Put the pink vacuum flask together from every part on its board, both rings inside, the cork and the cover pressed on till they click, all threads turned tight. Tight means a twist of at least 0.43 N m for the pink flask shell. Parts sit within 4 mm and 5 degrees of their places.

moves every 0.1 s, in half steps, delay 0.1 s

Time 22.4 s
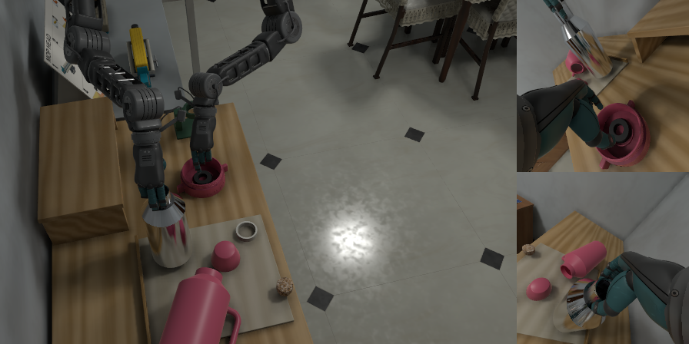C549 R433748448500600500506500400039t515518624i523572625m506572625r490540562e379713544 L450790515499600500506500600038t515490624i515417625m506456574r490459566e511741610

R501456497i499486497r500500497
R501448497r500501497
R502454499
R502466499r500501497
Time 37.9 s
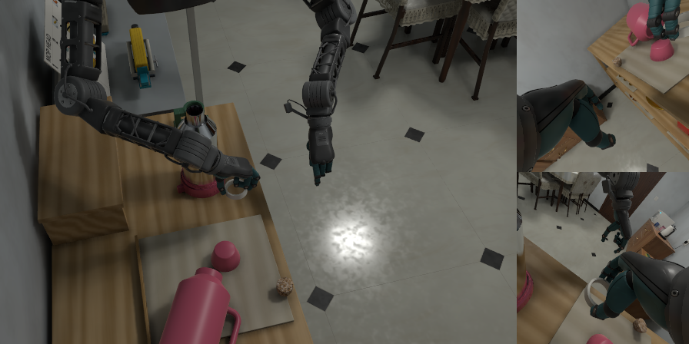C549 R476771476500600500594500535053t515512625i524580626m506579625r490542556e380725509 L532783497500600500488500599038t515490624i515417625m506456574r490459566e551729609

R475420536503462501500
R473420537503462501500
R473420540501464502500
R471422541501464502500
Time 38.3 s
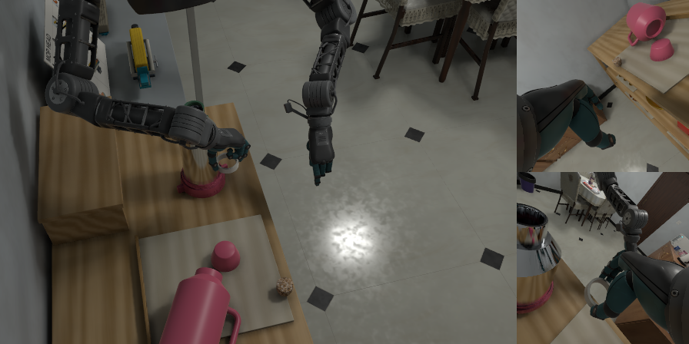C549 R470752485499600500578501562053t515512625i524580626m506579625r490542556e376719504 L532783497500600500488500599038t515490624i515417625m506456574r490459566e551729609

R470426544503462501500
R468426545503462501500
R468428545501464502500
R467434546501464502500
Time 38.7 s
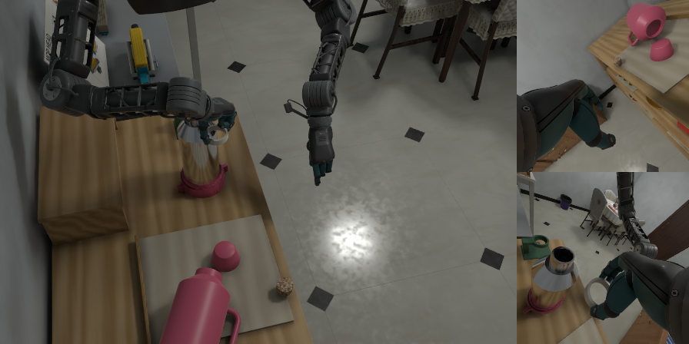C549 R464736494499600500559501581053t515512625i524580626m506579625r490542556e375715501 L532783497500600500488500599038t515490624i515417625m506456574r490459566e551729609

R466444548501462502500e491472482
R464464552501464502500e478460478
R462484553501466502500e471462482
R464502552503468501500e475480494
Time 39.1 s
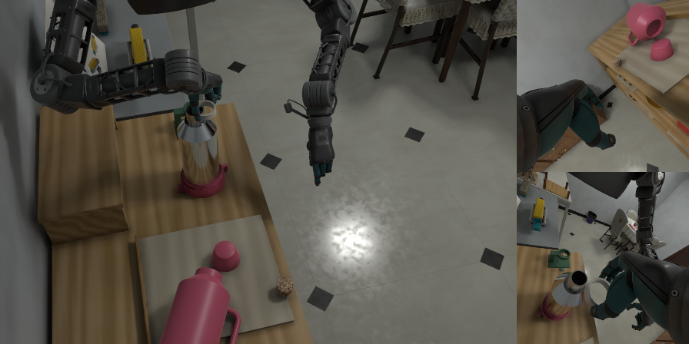C549 R456728505498600499535501594053t515512625i524580626m506579625r490542556e371708498 L532783497500600500488500599038t515490624i515417625m506456574r490459566e551729609

R468514547503472501500
R475518536501478502500
R482516525501486502500e488498503
R491510512e490492499
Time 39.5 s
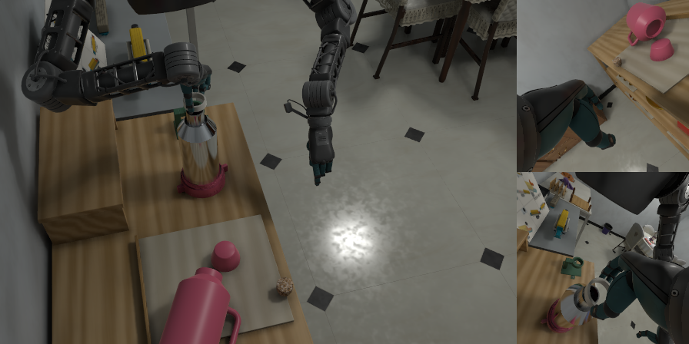C549 R450731513498600499519501598053t515512625i524580626m506579625r490542556e368708498 L532783497500600500488500599038t515490624i515417625m506456574r490459566e551729609

R498504504500498500500
hold
hold
R501514502
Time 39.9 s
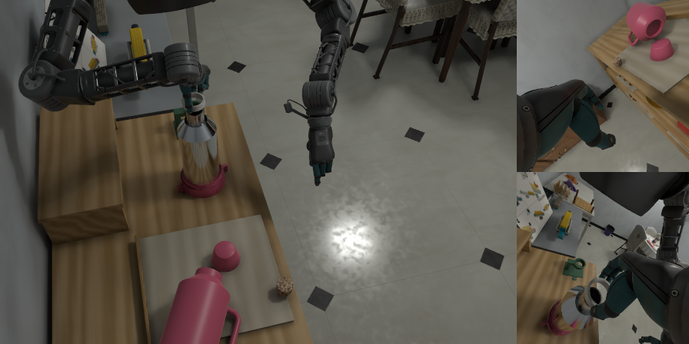C549 R450731514498600500518501598053t515512625i524580626m506579625r490542556e367707498 L532783497500600500488500599038t515490624i515417625m506456574r490459566e551729609

R502532503
R502542503
R501540502
R499536498
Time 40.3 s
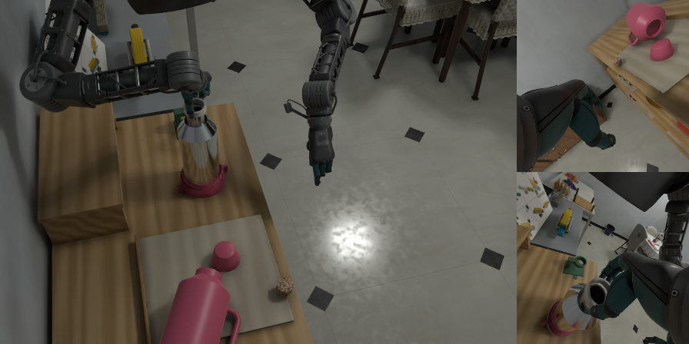C549 R450739515498600500518501598053t515512625i524580626m506579625r490542556e366710500 L532783497500600500488500599038t515490624i515417625m506456574r490459566e551729609

R499532498
R500528500
R501522502t501514499i499493499m500493499
R500512500t500505500i500498500m500498500
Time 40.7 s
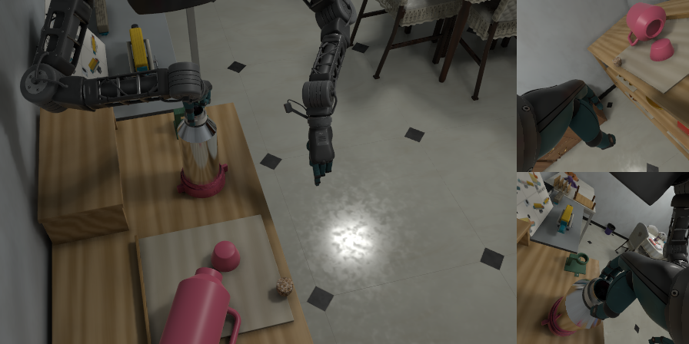C549 R450745515498600500518501598053t515512625i524580626m506579625r490542556e365712501 L532783497500600500488500599038t515490624i515417625m506456574r490459566e551729609

Rt500499500i500501500m500501500
Rt500497500i500503500m500503500
Rt500495500i500505500m500505500
Rt500491500i500511500m500511500r500499504
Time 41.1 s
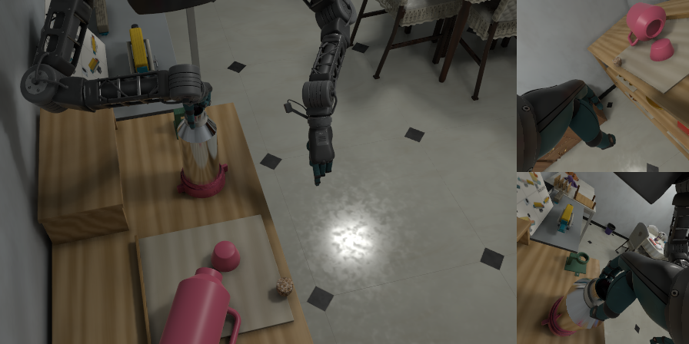C549 R450746515498600500518501598059t515508625i524583626m506582625r490542556e365712502 L532783497500600500488500599038t515490624i515417625m506456574r490459566e551729609

Rt500494500i500508500m500509500r500499505
Rt500497500m500505500r500499505
Rr500499505
Rr500499505
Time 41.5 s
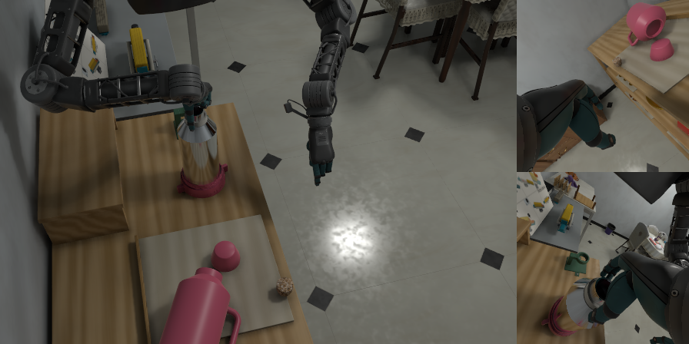C549 R450746515498600500518501598073t515503625i524591626m507590626r490541562e365712502 L532783497500600500488500599038t515490624i515417625m506456574r490459566e551729609

hold
hold
R500484500
R500464500
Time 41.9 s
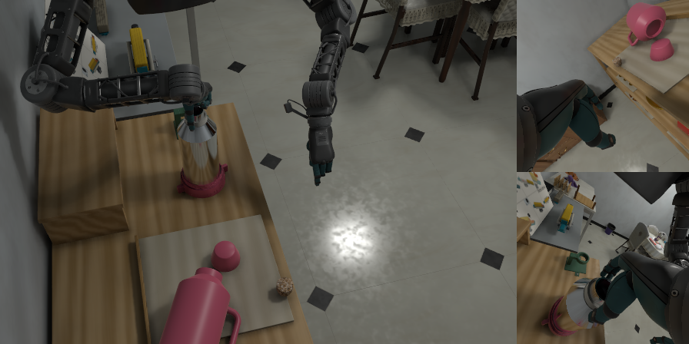C549 R450744515498600500518501598073t515503625i524591626m507590626r490540566e365712501 L532783497500600500488500599038t515490624i515417625m506456574r490459566e551729609

R500450500
R498446501
R500452500
R500464500
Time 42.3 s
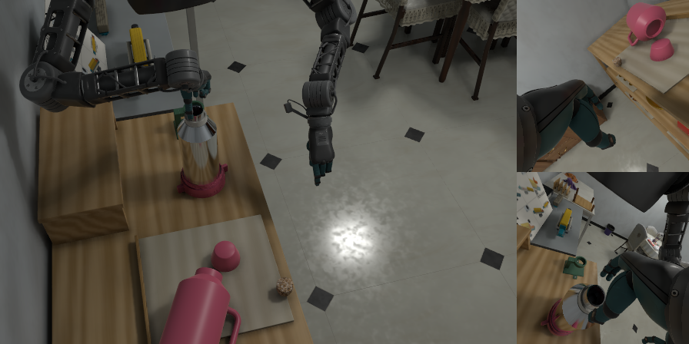C549 R450734515498600499518501598073t515503625i524591626m507590626r490540566e366709499 L532783497500600500488500599038t515490624i515417625m506456574r490459566e551729609

R501480502
hold
hold
hold
Rm500499500
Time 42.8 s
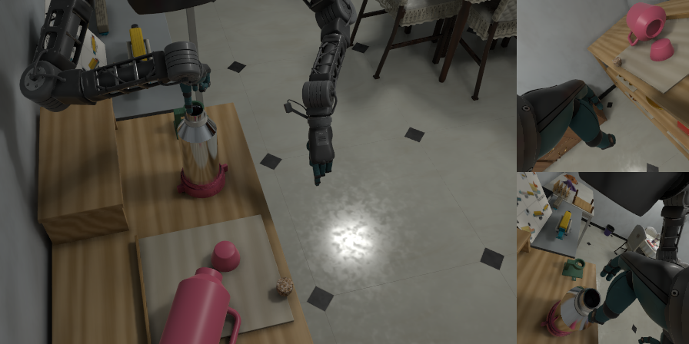C549 R450731515498600500518501598073t515503625i524591626m507590626r490540566e367708499 L532783497500600500488500599038t515490624i515417625m506456574r490459566e551729609

Rt500497500i497504500m499487497
Rt500491500i494510500m498466482
Rt500487499i493513499m499459463
Rt500489498i494510498m501468454
hold
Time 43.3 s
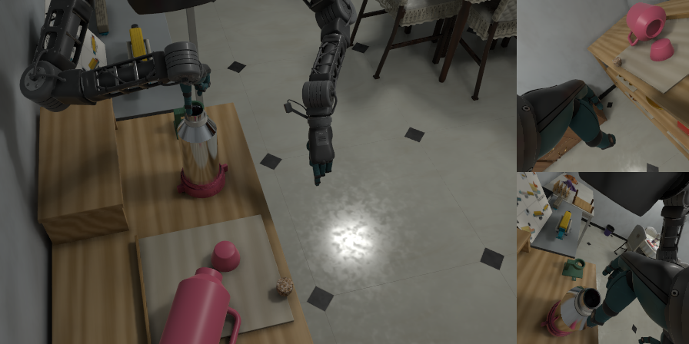C549 R450731515498600500518501598070t515492624i518603625m505551599r490540566e367708499 L532783497500600500488500599038t515490624i515417625m506456574r490459566e551729609

hold
Rm500499495
hold
R504498491497502499500t501507501i500496501m500500499
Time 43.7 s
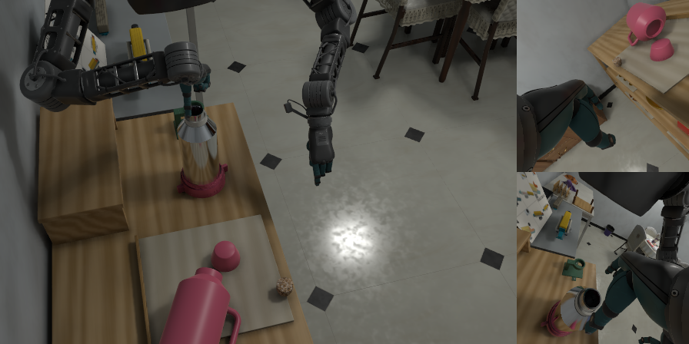C549 R450731515498600500518501598071t515488623i515605624m506543575r490540566e367708499 L532783497500600500488500599038t515490624i515417625m506456574r490459566e551729609

R514496477493508497500
R526492459490516492500t500506501i500495501
R538488442487522489500t500505501i500494501
R547486430484526489500t499500500i500497500
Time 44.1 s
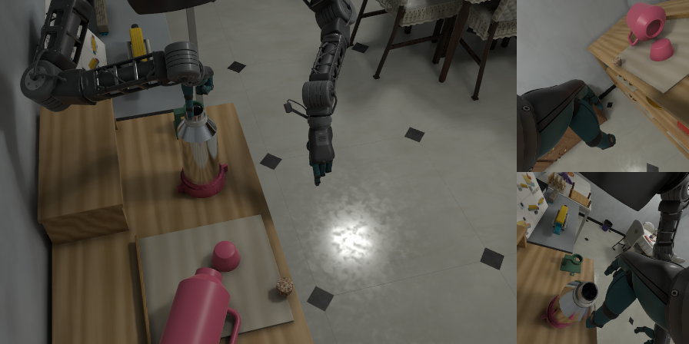C549 R454730508502600494526505596061t515495624i515600625m506543574r490540566e369706497 L532783497500600500488500599038t515490624i515417625m506456574r490459566e551729609

R552484423481528488500
R552486420480530486500t500498500e516482488
R551488418479530485500e514482489
R548496417479530485500
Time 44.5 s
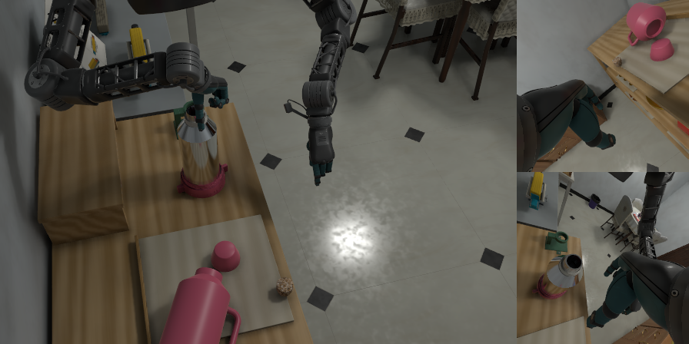C549 R465727491508598480547514587060t515495624i515598625m506543574r490540566e373703495 L532783497500600500488500599038t515490624i515417625m506456574r490459566e551729609

R543510420479532485500
R536528425479532485500
R527546428480530486500
R519562430480530486500
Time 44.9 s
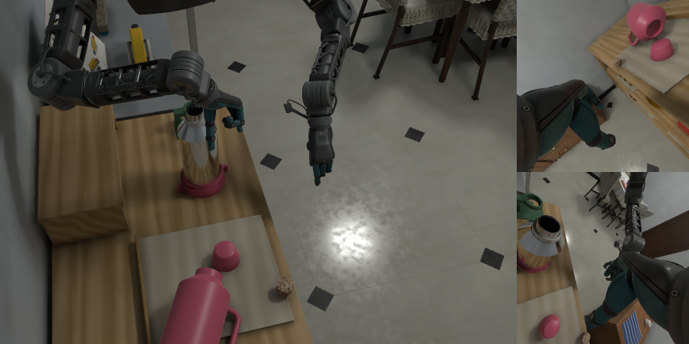C549 R474731473511592463567520571061t515495625i515598625m506543574r490540566e374704495 L532783497500600500488500599038t515490624i515417625m506456574r490459566e551729609

R514572431479532485500
R512576430479532485500
R512578430479530485500
R514578431479530485500
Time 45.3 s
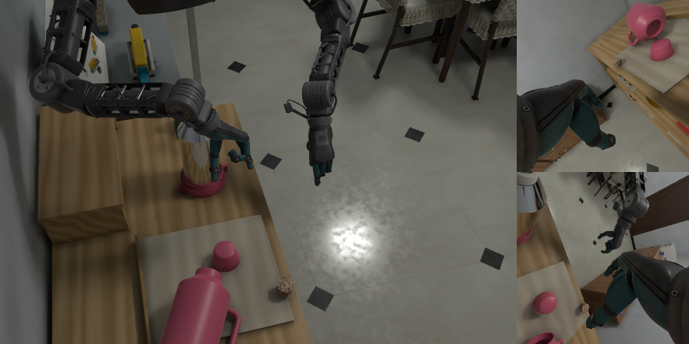C549 R477743459510586450582522553061t515495625i515598625m506543574r490540566e373709498 L532783497500600500488500599038t515490624i515417625m506456574r490459566e551729609

R515578432480530486500
R515578432480532486500
R514578431479532485500
R507576438477530486500
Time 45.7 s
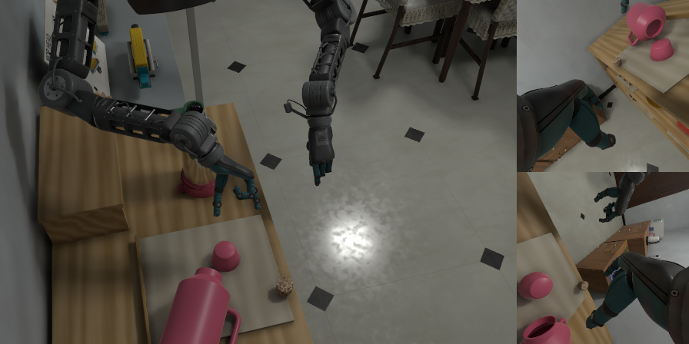C549 R480761441504576435595518527061t515495625i515598625m506543574r490540566e378718503 L532783497500600500488500599038t515490624i515417625m506456574r490459566e551729609

R498574450478530487500
R483570468480530486500
R466566486479532485500
R451560504480530486500
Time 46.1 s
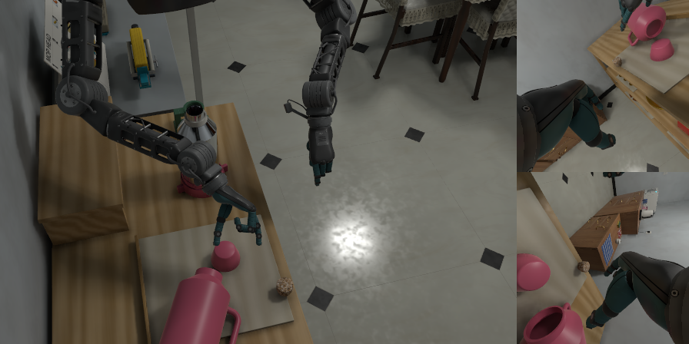C549 R478776431495565425599511503061t515495625i515598625m506543574r490540566e381729512 L532783497500600500488500599038t515490624i515417625m506456574r490459566e551729609

R444552520481526488500
R445538521485522490500
R456528520489516493500
R474516511492510495500
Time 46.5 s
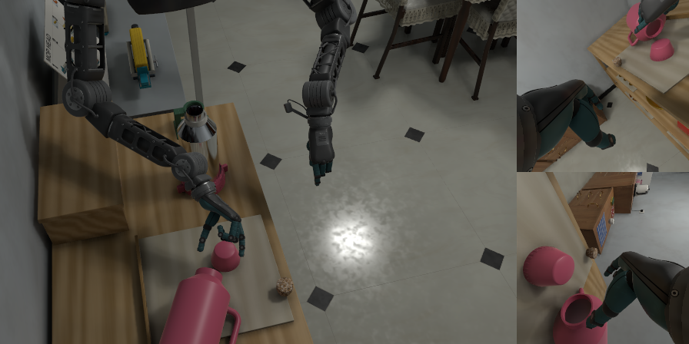C549 R466785434486557419599502484061t515495625i515598625m506543574r490540566e377740527 L532783497500600500488500599038t515490624i515417625m506456574r490459566e551729609

R489508504
hold
hold
hold
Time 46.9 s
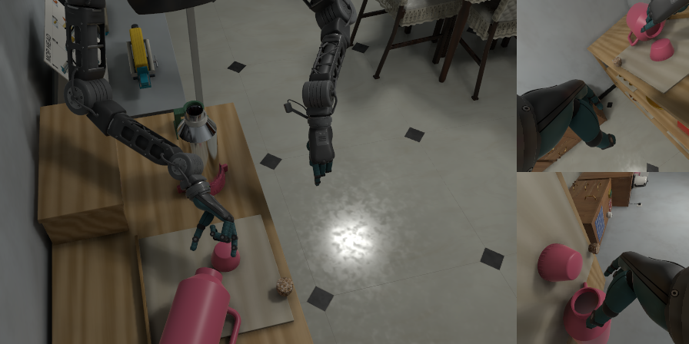C549 R464786435484555418598500481061t515495625i515598625m506543574r490540566e376741529 L532783497500600500488500599038t515490624i515417625m506456574r490459566e551729609

R497510488
R495520473
R495522464
R495522464
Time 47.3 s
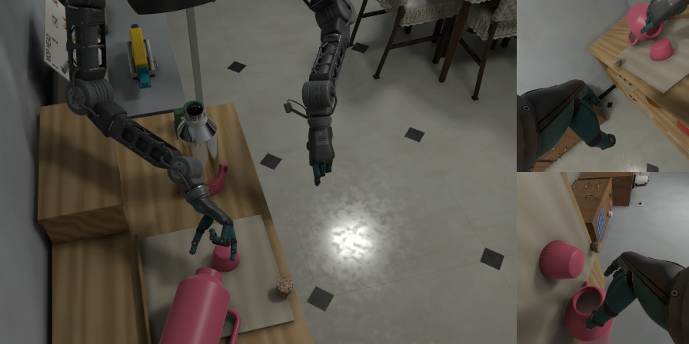C549 R463789431484555418598500481061t515495625i515598625m506543574r490540566e379740527 L532783497500600500488500599038t515490624i515417625m506456574r490459566e551729609

R493524465
R493524465
R493522469
R495516475
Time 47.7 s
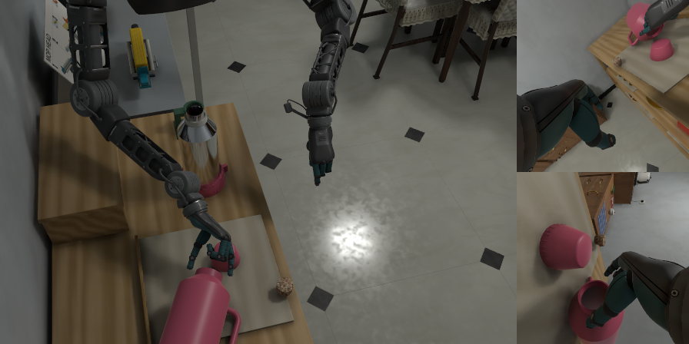C549 R462794424484555418598500481061t515495625i515598625m506543574r490540566e384738524 L532783497500600500488500599038t515490624i515417625m506456574r490459566e551729609

R496510486
hold
hold
Rt500505500i500492501
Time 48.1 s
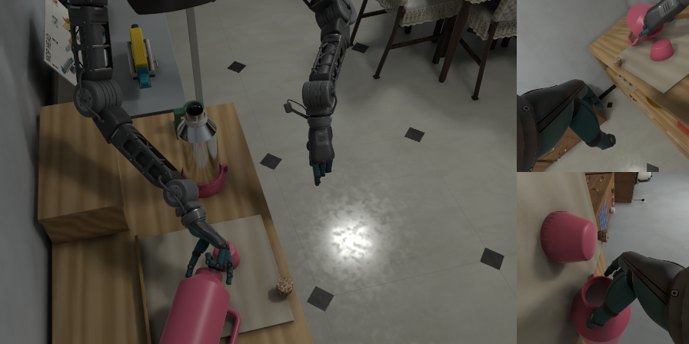C549 R461796421484555418598500481061t515495625i515598625m506543574r490540566e385738523 L532783497500600500488500599038t515490624i515417625m506456574r490459566e551729609

R500500500t500511500i500486501
Rt500511500i500487500
Rt500510500i500490500
Rt500502500
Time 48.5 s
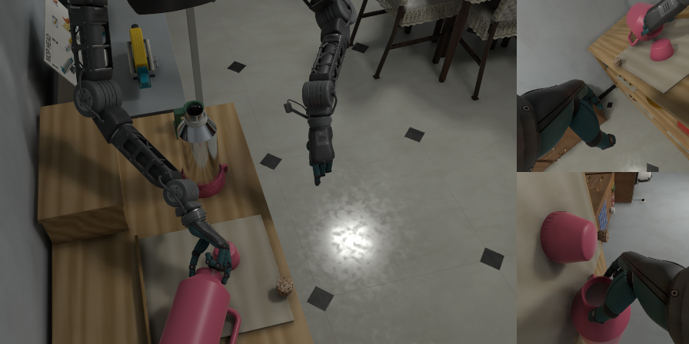C549 R461796421484555418598500481045t515504625i515585626m506543574r490540566e385738523 L532783497500600500488500599038t515490624i515417625m506456574r490459566e551729609

Rt500508500i500492500m500500499r500500499
Rt501518499i501482498m500500497r500500497
Rt501527498i502475497
R500498500m500500497r500500497
R501492502t501528497i502473496m500500497r500500497
R501484502503500501500m500500497
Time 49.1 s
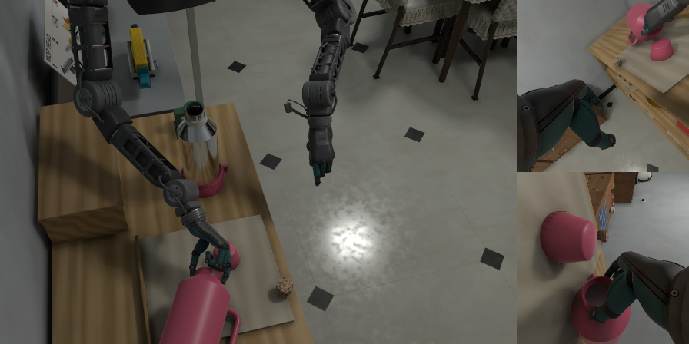C549 R461795421484555418598500481042t515506625i515584626m506543570r490540562e385737523 L532783497500600500488500599038t515490624i515417625m506456574r490459566e551729609

R500472504504500500500t502528497m500500497r500500497
R500456507506500499500m500500497r500501497
R502438511508500498500
R503424512512500497500m500500497r500501498
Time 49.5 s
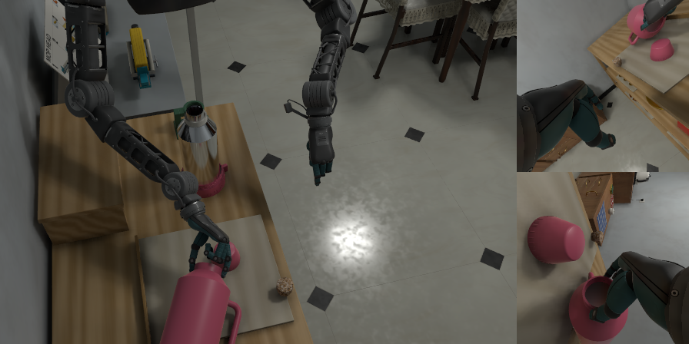C549 R461787423484559421598500481042t515506625i515584626m506544567r490541558e378735520 L532783497500600500488500599038t515490624i515417625m506456574r490459566e551729609

R503412512514500496500
R501404509517500497500m500501497r500501498
R501402502519500496500
R499402491521500497500
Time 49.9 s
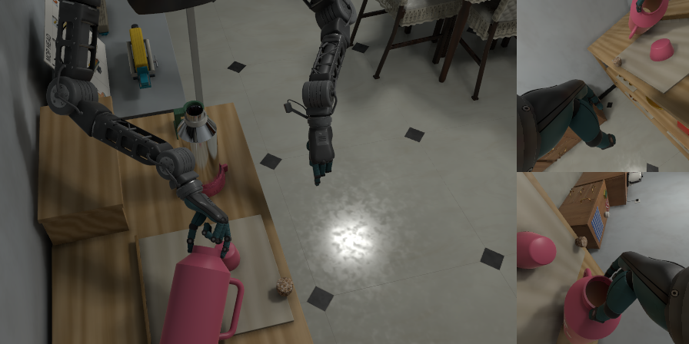C549 R462768425486569429598500481043t515506625i515584626m506544563r490542556e371728512 L532783497500600500488500599038t515490624i515417625m506456574r490459566e551729609

R497408483526500496500
R497418479527500495500
R497432476529500494500
R496444477533500492500
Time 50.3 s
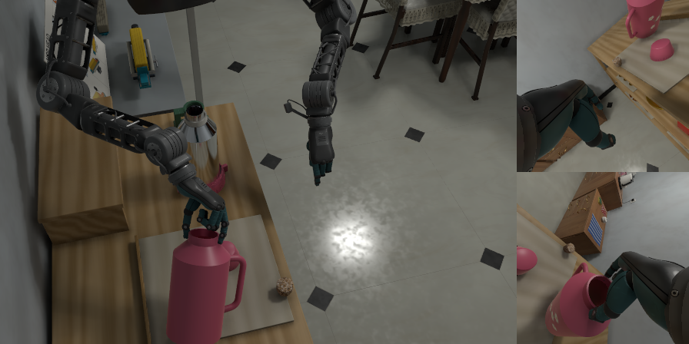C549 R461751422489582444598501481043t516506625i515584626m506544563r490542556e372718504 L532783497500600500488500599038t515490624i515417625m506456574r490459566e551729609

R498456480533500492500
R497464483534500494500
R498472489534500494500
R499474491533500492500
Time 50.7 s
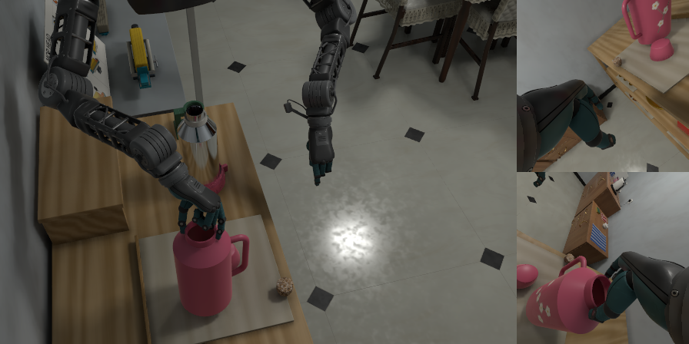C549 R461744419493594467598500481043t516506625i515584626m506544563r490542556e377711498 L532783497500600500488500599038t515490624i515417625m506456574r490459566e551729609

R500476496532500495500
R503472498530500496500
R508462502527500495500
R510452505523500496500
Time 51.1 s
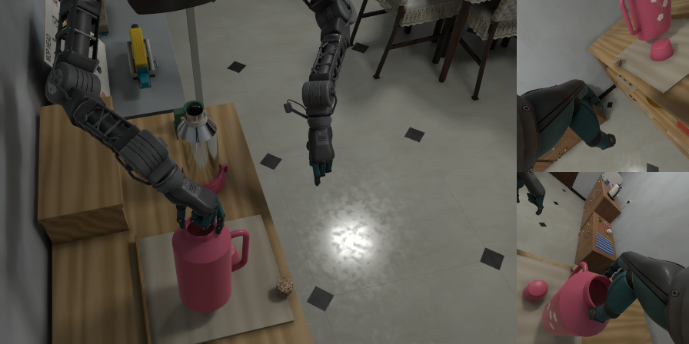C549 R461738420497599489598501481043t515506625i515584626m506545563r490542556e385705495 L532783497500600500488500599038t515490624i515417625m506456574r490459566e551729609

R515440510517500497500
R521430515512500497500
R528416523508500498500
R532406530
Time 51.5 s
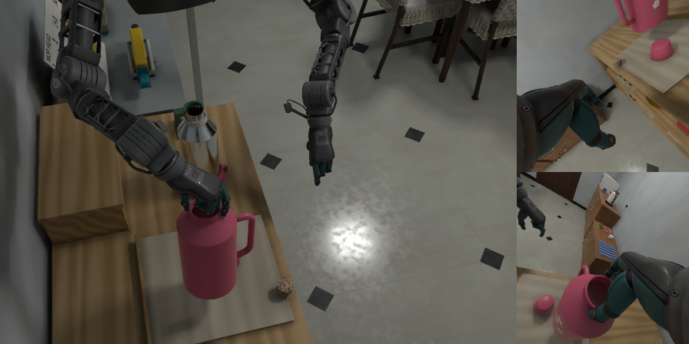C549 R466724423500600499598500481043t515506625i514584626m506544563r490542556e389698492 L532783497500600500488500599038t515490624i515417625m506456574r490459566e551729609

R533402532
R535400531
R536396532
R536396532t500528496r500501500
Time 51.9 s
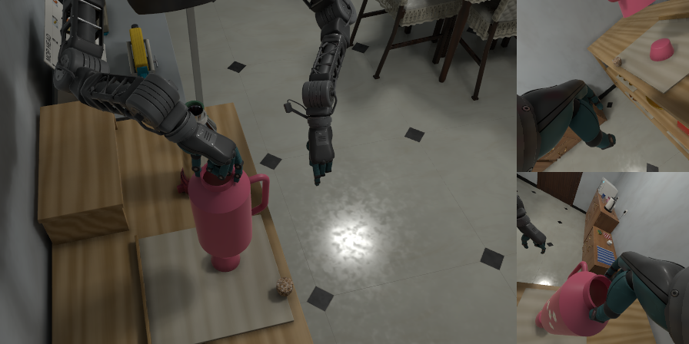C549 R473702430500600499598500481043t515506625i515584626m506544563r490542556e394690490 L532783497500600500488500599038t515490624i515417625m506456574r490459566e551729609

R533402532e527444491
R532408530
R530416526
R526426524t503527497
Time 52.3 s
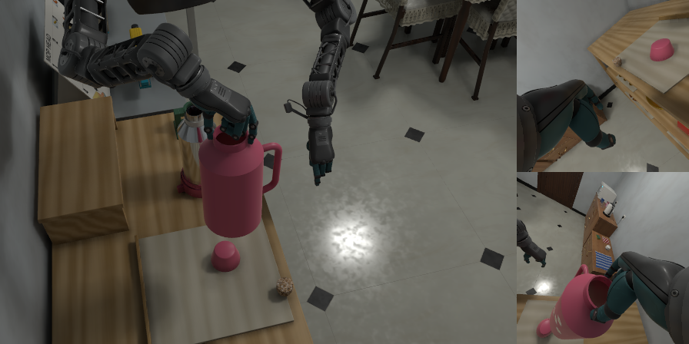C549 R481682436500600499598500481043t513507624i515584626m506544563r490543556e400679489 L532783497500600500488500599038t515490624i515417625m506456574r490459566e551729609

R520440518
R514456512
R510472508
R506482506
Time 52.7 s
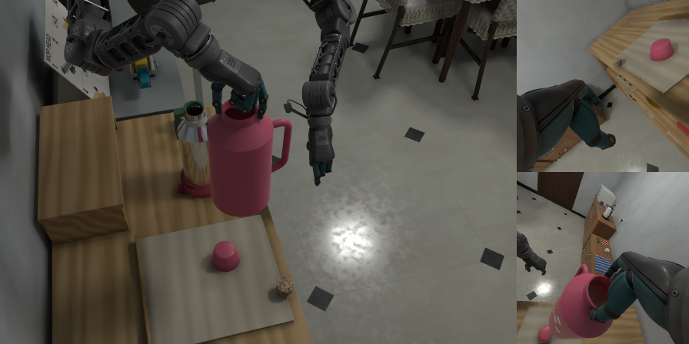C549 R484673439500600500598500481043t514506624i515584626m506544563r490543556e404673490 L532783497500600500488500599038t515490624i515417625m506456574r490459566e551729609

hold
R500496500
hold
hold
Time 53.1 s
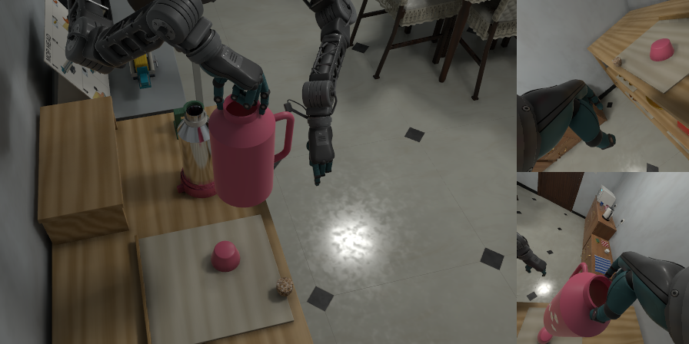C549 R484672440500600500598500481043t514506624i515584626m506544563r490543556e404672490 L532783497500600500488500599038t515490624i515417625m506456574r490459566e551729609

B496501498
B486503492
B472505484
B459507477
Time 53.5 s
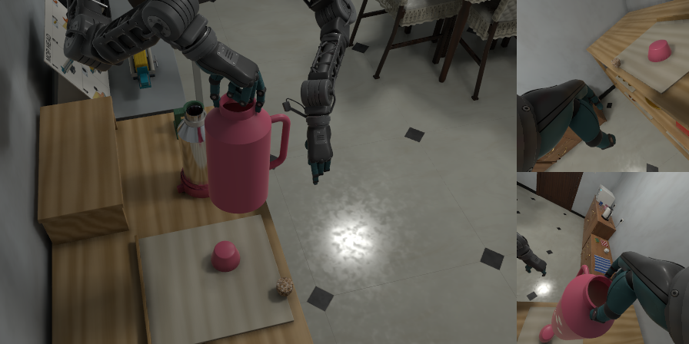C549 R479671444500600499598500479043t514506624i515584626m506545563r490543556e400672496 L528783500500600500490500600038t515490624i515417625m506456574r490459566e550729612

B449508472
B443508468
B441507467
B443505468
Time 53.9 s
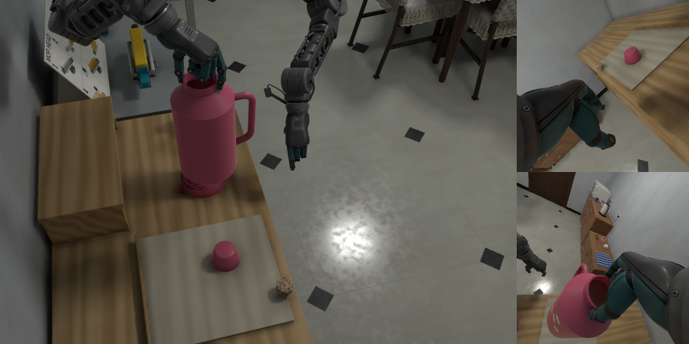C549 R458672464500600500595500470043t514506624i515584626m506544563r490543556e384672523 L511783516500600500499500600038t515490624i515417625m506456574r490459566e544729625

B449504471
B459502477
R503496498 B472500484
B486500492
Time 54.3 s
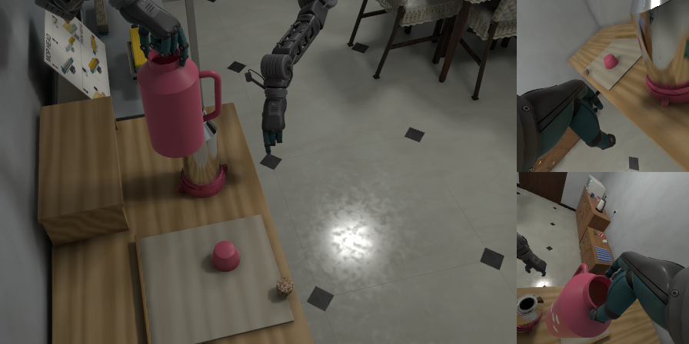C549 R441672481500600500593500463043t514506624i515584626m506544563r490543556e371672544 L498784529500600500506500600038t515490624i515417625m506456574r490459566e538729635

hold
hold
hold
hold
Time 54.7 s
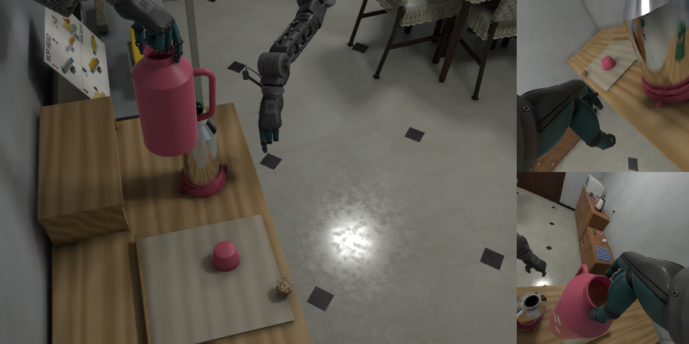C549 R440672481500600499593500463043t514506624i515584626m506544563r490543556e371672545 L498783528500600500507500600038t515490624i515417625m506456574r490459566e538729635

hold
hold
hold
R501496506 L498486501500496504500t500491500i500508500
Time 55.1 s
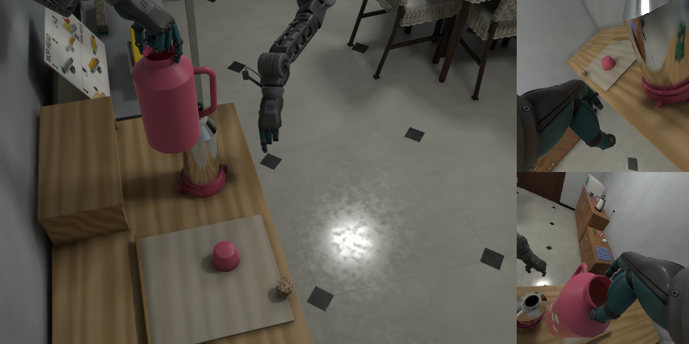C549 R440672481500600500593500463043t514506624i515584626m506544563r490543556e371672545 L498783528500600500507500600038t515490624i515417625m506456574r490459566e538729635

R504494514500498500500 L498472504499492510500t500496500i500504500
R507492524500494500500 L493472509498488515500t500488499i501512499m500500498r500500498
R511490538500492500500 L485484514498486520500t500497500i500505500m501500500r500500501
R514490555500490500500 L475516520498482524500t500497500i500505500m500500501
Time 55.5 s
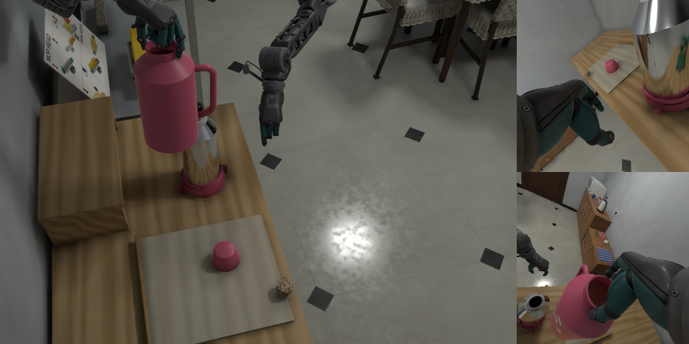C549 R442670486500600499594500466043t514506624i515584626m506544563r490543556e370674545 L495778530489599498499501600023t515480624i515427625m506457573r490459565e539729638

R517490567500486500500 L471546522497480525500t500502501i500499501m500500501
R520494577502484499500 L476568522498480527500t500491499i501510498m500500499r500500499
R521500578502484499500 L484574516498480527500t500498500i500501500m500499500r500501500
R520506572502486499500 L492572510497482523500t501492499i501508499m500500499r500500499
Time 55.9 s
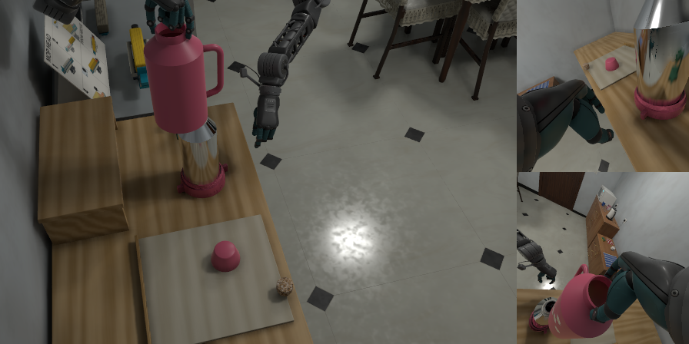C549 R446669502500600499597499477043t514506624i515584626m506544563r490543556e369679546 L490791534471595494483501599017t515476624i516432624m506457573r490460566e534735646

R517512564502486499500 L494562506497484518500t500503501i499496501m500500501r500500501
R514514550500488500500 L498546504498488515500
R512512535500492500500 L499532505497492511500
R508510521502496499500t503527497 L501516502499496505500i500498500
